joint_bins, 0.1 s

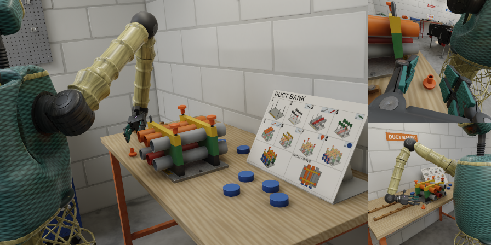R joints 126 15 16 110 -21 -99 23, 468 -243 86, -94 -25 -25, -22 97 -14, 58. Torso joints 566. Base. Camera -927 -949 526, 92 30 -25, 29 -95 -10

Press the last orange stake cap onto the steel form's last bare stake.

127 130 130 129 127 130 124 132 128 128 128 128
